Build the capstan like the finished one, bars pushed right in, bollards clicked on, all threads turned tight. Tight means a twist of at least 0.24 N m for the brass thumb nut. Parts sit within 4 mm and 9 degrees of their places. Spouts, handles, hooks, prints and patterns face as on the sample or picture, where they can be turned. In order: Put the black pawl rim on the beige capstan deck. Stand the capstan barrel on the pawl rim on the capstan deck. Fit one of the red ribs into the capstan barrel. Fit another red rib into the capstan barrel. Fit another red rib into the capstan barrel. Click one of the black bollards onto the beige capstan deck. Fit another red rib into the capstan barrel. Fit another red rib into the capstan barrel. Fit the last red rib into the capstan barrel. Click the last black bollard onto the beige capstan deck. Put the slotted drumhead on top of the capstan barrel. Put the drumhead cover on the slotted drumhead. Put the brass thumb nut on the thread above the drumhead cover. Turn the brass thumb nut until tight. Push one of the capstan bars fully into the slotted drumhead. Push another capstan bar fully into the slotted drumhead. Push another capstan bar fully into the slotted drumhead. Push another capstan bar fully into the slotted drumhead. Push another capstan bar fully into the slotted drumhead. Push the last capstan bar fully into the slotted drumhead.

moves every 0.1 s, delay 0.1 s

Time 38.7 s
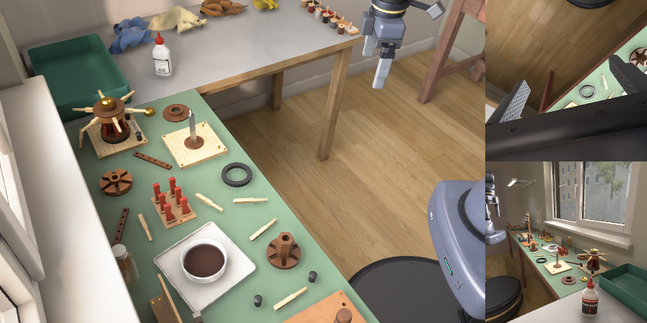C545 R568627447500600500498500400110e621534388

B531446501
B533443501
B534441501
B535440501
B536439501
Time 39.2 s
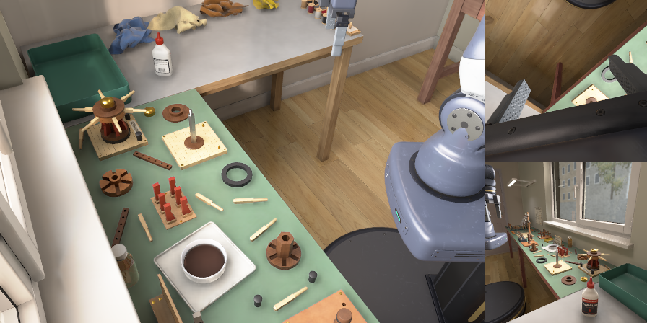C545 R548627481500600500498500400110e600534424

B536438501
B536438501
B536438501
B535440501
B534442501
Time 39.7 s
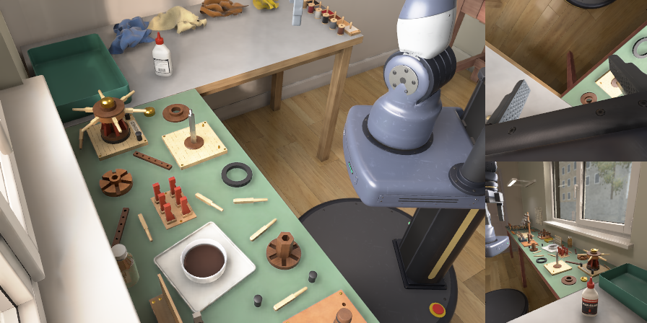C545 R529627514500600500499500400110e581534458

B532445500
B530448500
B528451501
B526455501
B524460501
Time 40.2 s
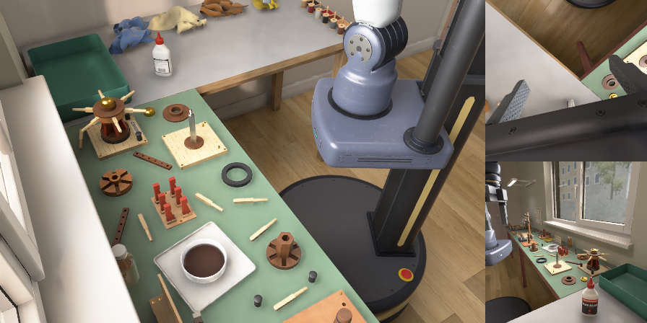C545 R515627540500600500499500400110e568534481

B521465501
B517471500
B513477500
B510483500
B507488500
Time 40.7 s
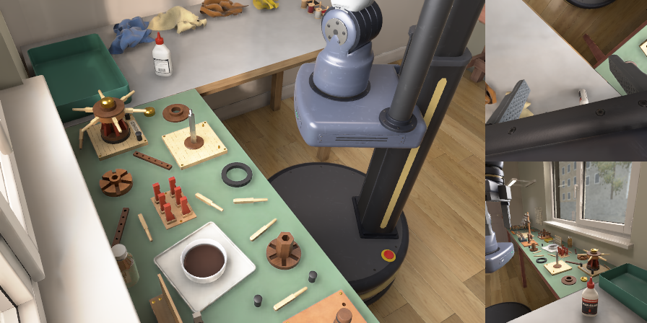C545 R505627557500600500499500400110e557534501

hold
hold
hold
hold
hold
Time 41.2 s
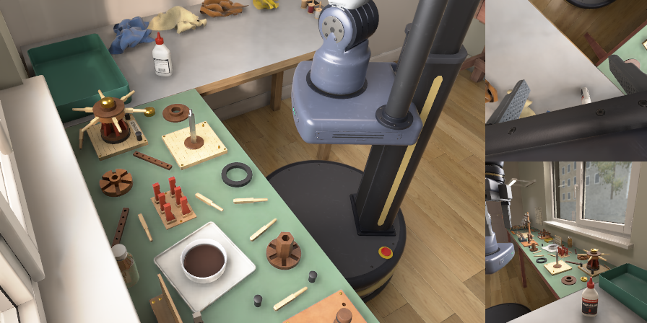C545 R504627558500600500499500400110e556534502

R500502496500500499490
R500506490500501498500
R499511480500501497500
R498516472500502496500
R498521463500503495500
R497524458499503494500
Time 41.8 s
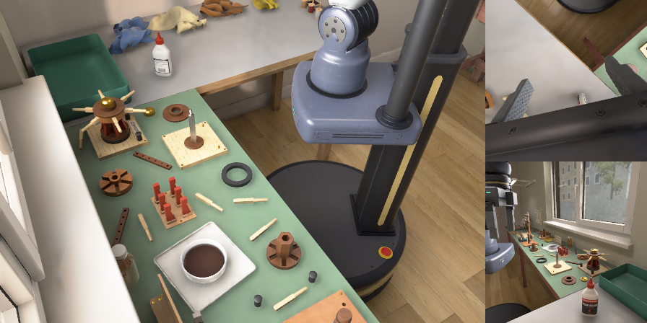C545 R504633548505600500496500400100e556533500

R497525455499503493500
R497526455499503493500
R497526454499503494500
R498526454499503494500
R498526455498503494500
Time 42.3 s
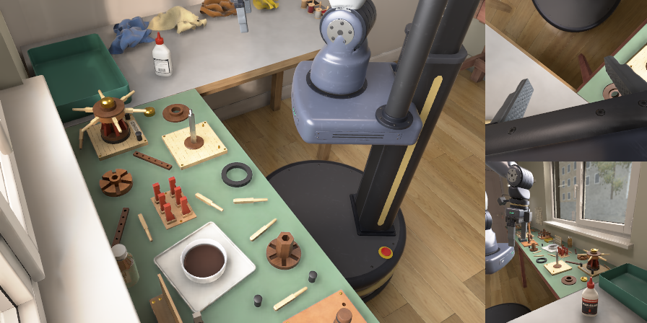C545 R503647524518598499491501400100e550534499

R497526455498503493500
R496526454498503493500
R497526454498503494500
R497526455498503494500
R497526454498503493500
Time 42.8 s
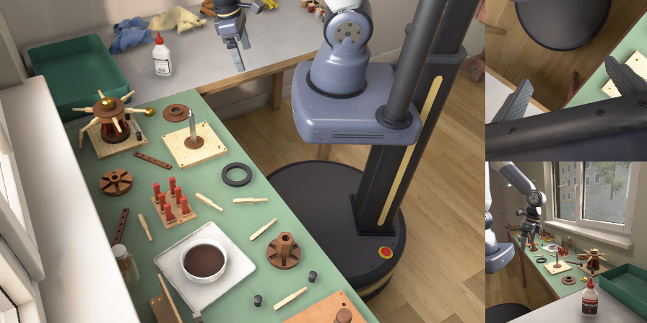C545 R502661499530595496486501401100e533538496

R496526453498503494500
R497526455498503494500
R497526454497503494500
R496526454497504494500
R496526455497504494500
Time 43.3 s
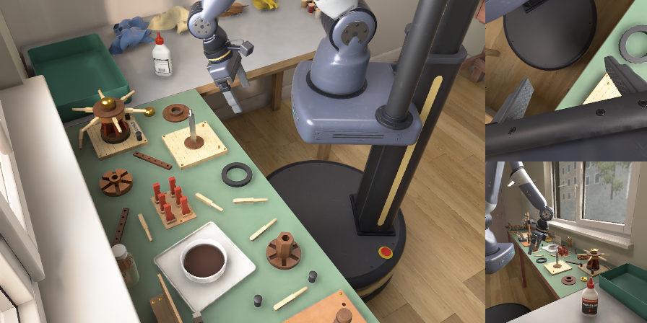C545 R501675474542591492480501402100e514549484

R496527454497503493500
R496527455497503493500
R497527456497503494500
R497523462497503495500
R497520468498503496500
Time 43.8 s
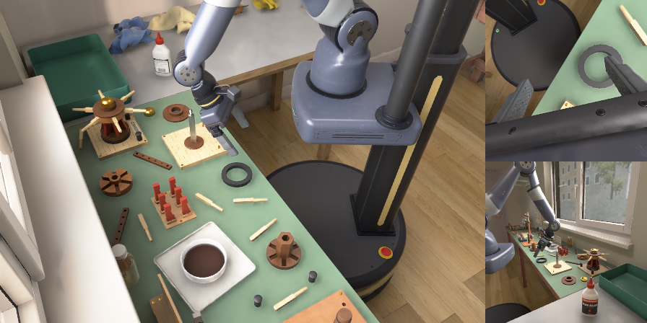C545 R500690450552584487475501403100e500564469

R498515478498502497500
R499509488
R499504496499501500500
hold
hold
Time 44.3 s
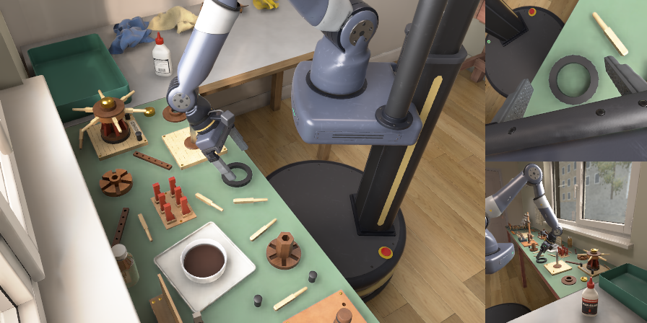C545 R499696442555582484472500404100e497570465

hold
hold
hold
R501499501
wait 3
R500504499
R500510498
R500516499
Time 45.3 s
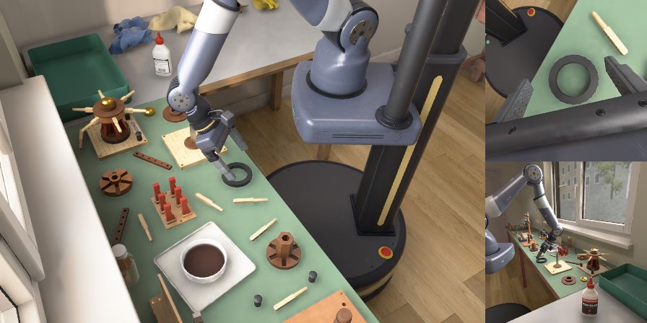C545 R499697442555582484472500404100e496571464

R500518500
R500516500
R500510500
R500505501500501500500
hold
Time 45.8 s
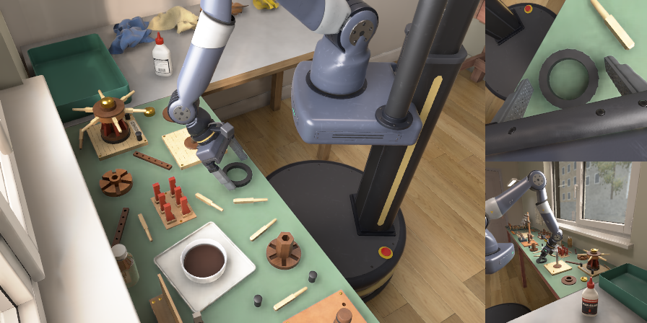C545 R499704441555582484472500404100e493577462

hold
hold
R501499500500500500460
R501499500500500500460
R501499501500500500460
R501499501500500500460
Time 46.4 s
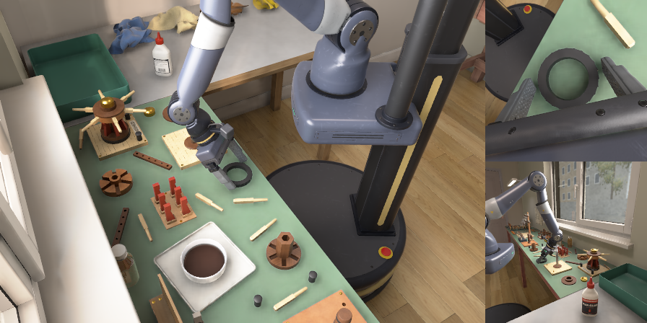C545 R499705441555582484471500404083e492577462

R501499501500500500460
R500499501500500500490
R500497501500500500490
R500492501500500500490
R500482501
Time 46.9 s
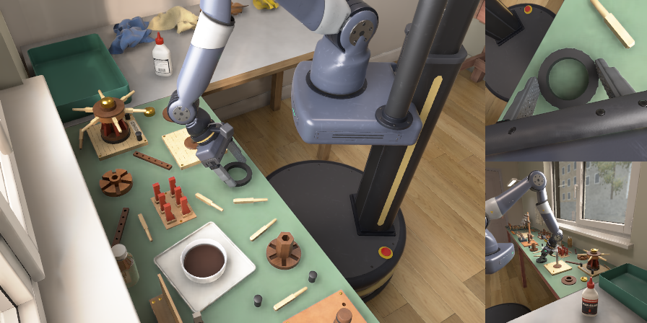C545 R499704441555582484471501404078e493577463

R498470503
R494460508
R488454513
R483454519
R478458523
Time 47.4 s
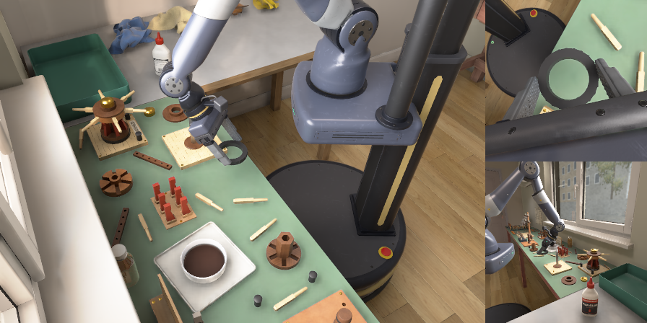C545 R495685445555582484471500404078e500564468

R473463527
R469467531
R467474534
R464482536
R468499532
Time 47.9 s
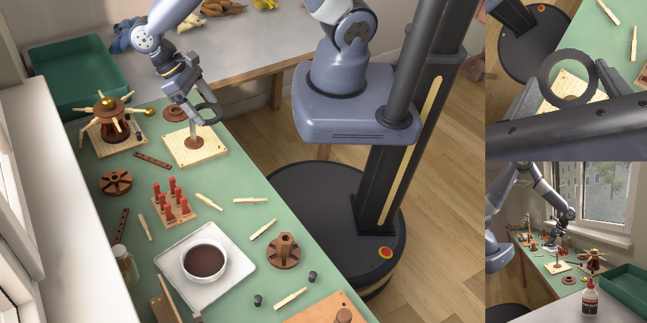C545 R476667462555582484471500404078e502558483

R475520525
R486537514
R494544506
R500542501
R501535500
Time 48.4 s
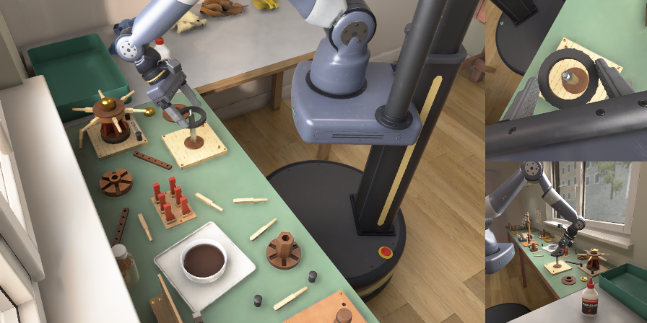C545 R468684469556581484472501404078e490572485

R501530500
R501528500
R501524500
R501517501
R501510501
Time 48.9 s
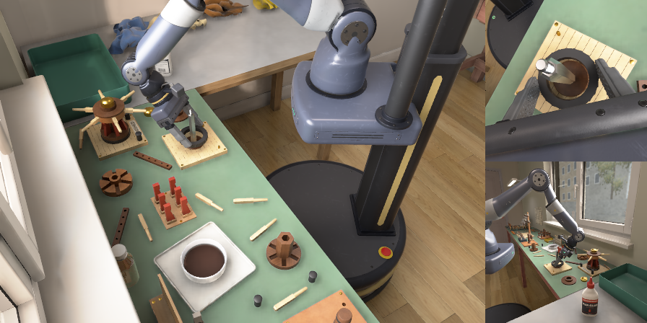C545 R469699469556581484472501404078e484581485

hold
R501500500
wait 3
R501499500
R501500499500500501500
hold
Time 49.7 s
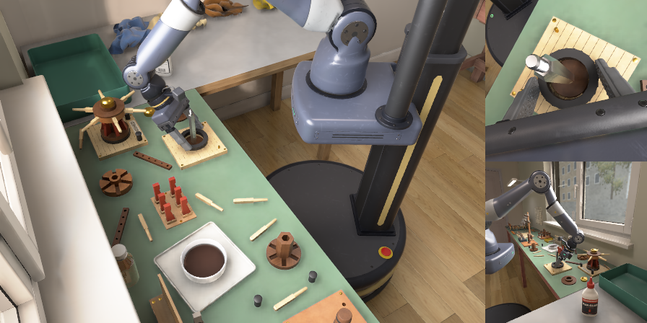C545 R469700469555582484472500404078e484582484

R501501500
R501501500
R501502500
R501502501
R501502501
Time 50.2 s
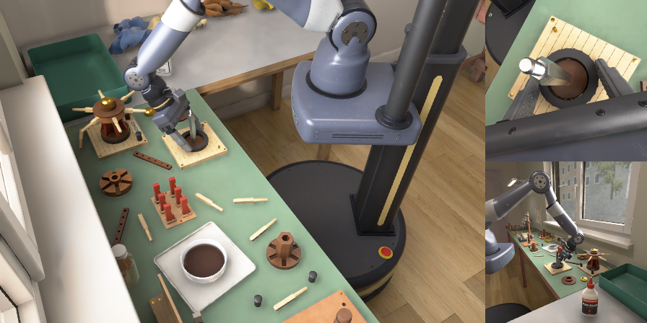C545 R469701469555582484472500404078e483583484

hold
R500500500
hold
hold
R501500500500500501514
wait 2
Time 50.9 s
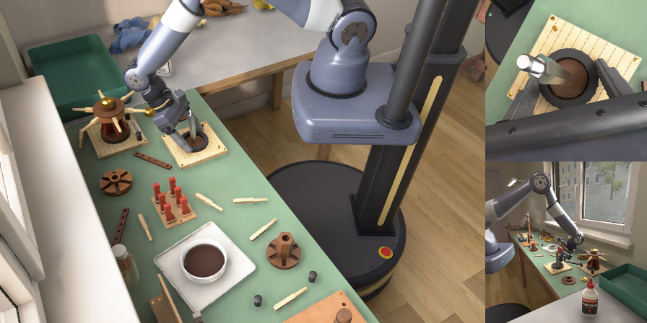C545 R469702469555582484472500404086e483583484

hold
R501498501
R501494501
R501488501
R501481500
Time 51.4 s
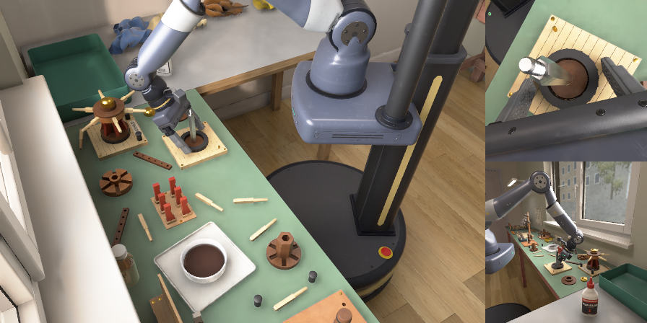C545 R469700469554582484472500404092e484581484

R500475500
R501468501
R501462500
R504458496501500501500
R508459489501499502500
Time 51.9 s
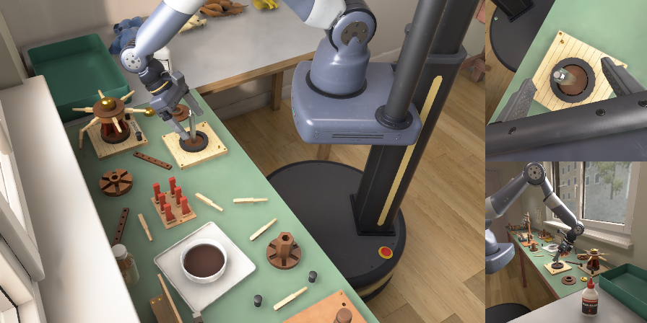C545 R469686469554582484472500404092e490572485

R516473476501498504500
R525489463502497507500
R529498456502496508500
R528500456502496508500
R528502456502497508500
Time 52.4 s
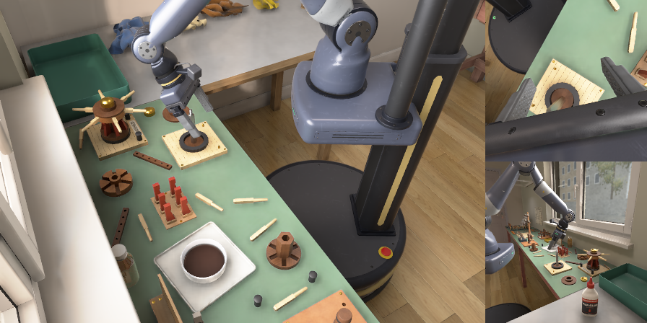C545 R479674454546588489476500403092e503558476

R528503457501497508500
R528504457501497508500
R528504457501496509500
R528504457501496509500
R528504458501497508500
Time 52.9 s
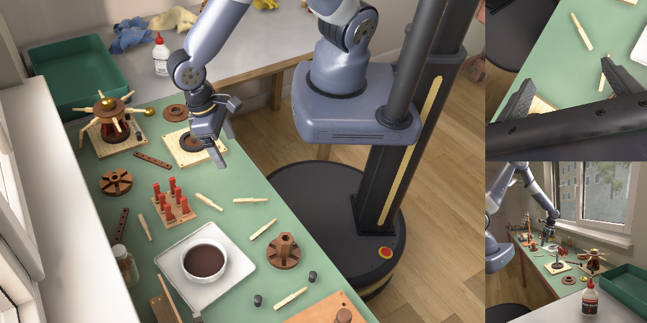C545 R494677430532594495483500402092e517553462

R528505456501497508500
R528505456501496509500
R527505457501496509500
R527506457500497508500
R527507458500497508500
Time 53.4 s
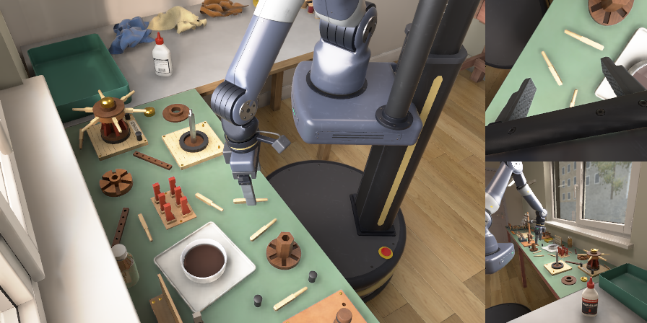C545 R510680407517599499490501401092e530553447

R527507458500496508500
R524507462500497507500
R520507469500498506500
R513506480500498504500
R507504488500499503500
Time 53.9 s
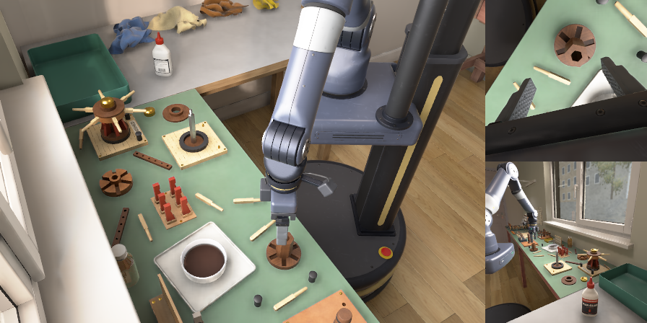C545 R524684385502600501495501400092e542559433

R503502495
R501500499499500500500
hold
hold
R500503501500500500461
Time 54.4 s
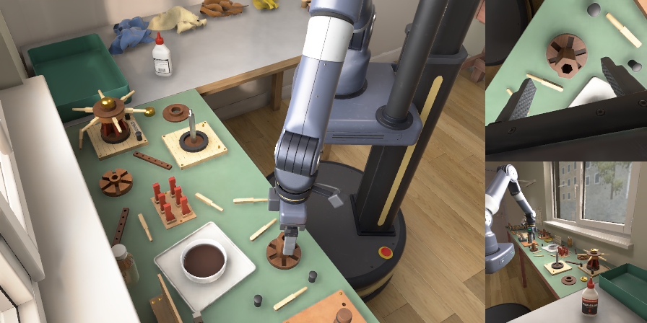C545 R526685383500600500496500400092e542560432

R499508501
R499514500
R500519501
R500518501
R500515501
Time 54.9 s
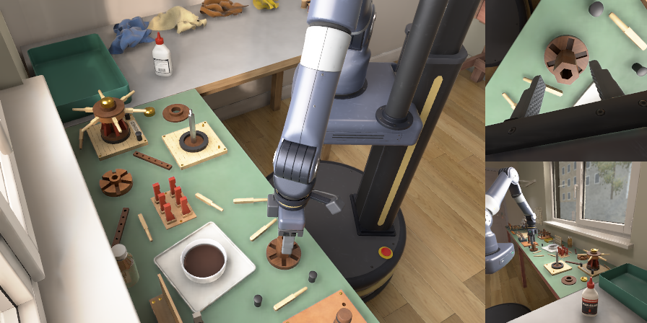C545 R525692383500600501496501400054e541565428

R500510501
R500507501
hold
hold
hold
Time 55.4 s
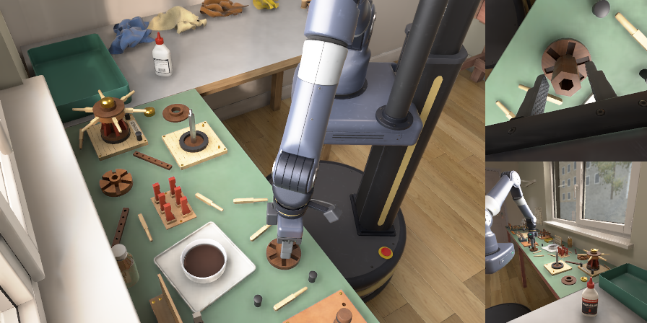C545 R525696383500600501496501400053e540567426

R501500501500499500460
R501500501500499500460
R500500501500500500460
R500499501499500500463
hold
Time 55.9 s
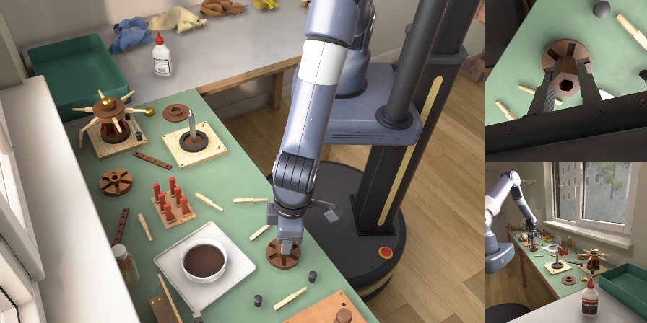C545 R525696383500600500497500400031e540567427

R500499500500500500500
R500496500
R500491501500501500500
R496485508500502500500
R489481518500503500500
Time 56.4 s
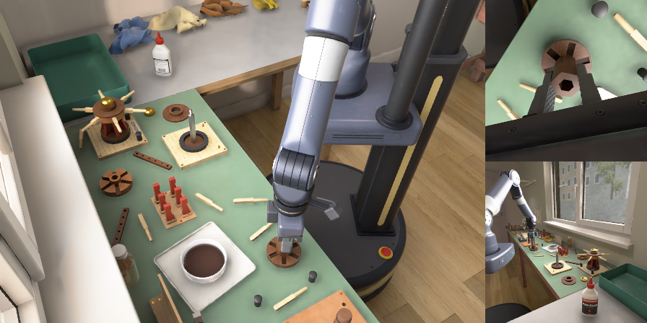C545 R525694383500600500496500400031e540566427

R482477529500505500500
R477476536500506500500
R474475541500507500500
R474477542500507500500
R474478543501507500500
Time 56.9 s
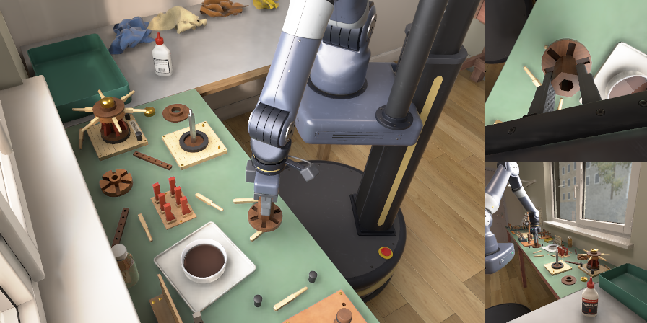C545 R512681402501600499484499401031e535553445

R473479543501507500500
R473480543500507501500
R473481544500506501500
R473481544501506500500
R473481544501507500500
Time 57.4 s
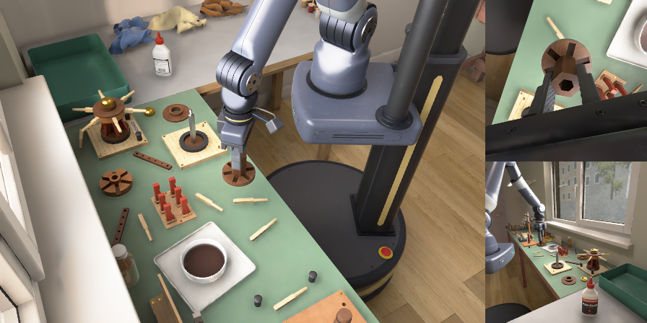C545 R497670426501600499472500404031e533544462

R473482544501507500500
R472483544500507500500
R472484545500507500500
R472484546500507501500
R471486546501507501500
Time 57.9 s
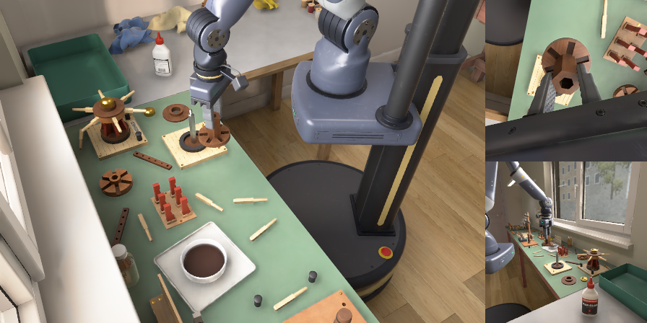C545 R481661449501600499459499409031e532541477

R471488545501507500500
R473494543501506500500
R477501537500506500500
R484507525500504501500
R492510512501502501500
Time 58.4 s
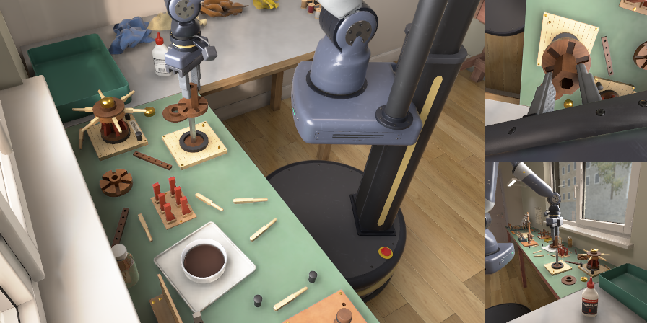C545 R468660469501600499449499414031e526542484

R498509504
R501504500500500500500
hold
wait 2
R501498500
R501497500500500501500
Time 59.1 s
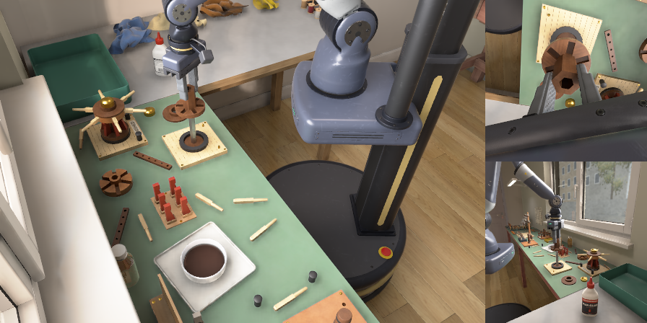C545 R468662469500600500449500414031e524543484

R501503501
R501510501
R501512501
R500511500
R500511500
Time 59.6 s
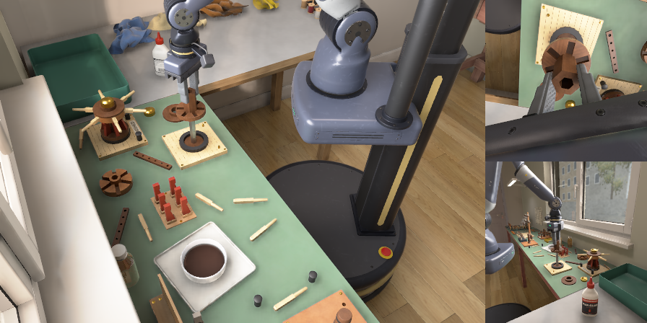C545 R468665470500600500449500414031e522543483

R501513500
R500520501
R500527501
R500532501
R500532501
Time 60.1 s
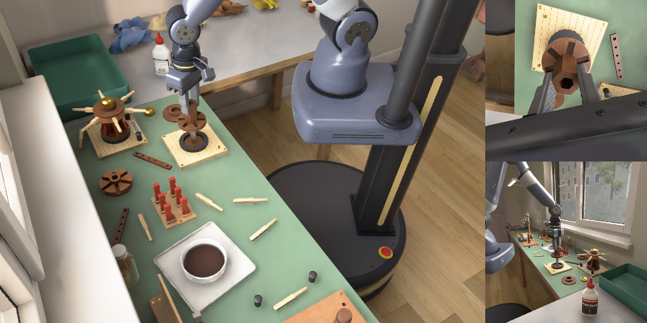C545 R468675469500600500449499414031e515548482

R500527501
R500520501
R500514501
R500508501
R500503501
